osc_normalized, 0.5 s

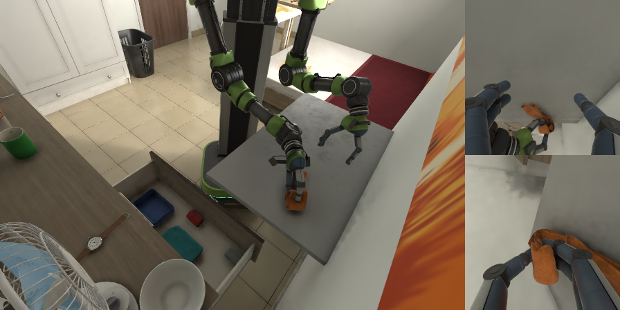R 688 129 891, 85 -1 -53, -53 0 -85, 2, tips 0 -13 144, 12 6 146, -12 8 146. L 485 317 901, 33 -38 -87, 77 64 1, 100, tips 0 59 145, 12 -58 147, -12 -58 147. Base. Camera 1072 -115 1487, -68 6 -73, 1 100 7

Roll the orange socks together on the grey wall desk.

[-0.098, 0.015, 0.011, -0.004, 0.054, -0.034, 0.48, 0.000, -0.035, 0.003, 0.000, 0.038, -0.001, 0.000, 0.035, -0.001, 0.000, 0.000, 0.000, 0.000, 0.000, 0.000, -0.58, 0.000, 0.000, 0.000, 0.000, 0.000, 0.000, 0.000, 0.000, 0.000, 0.000, 0.000, 0.000]
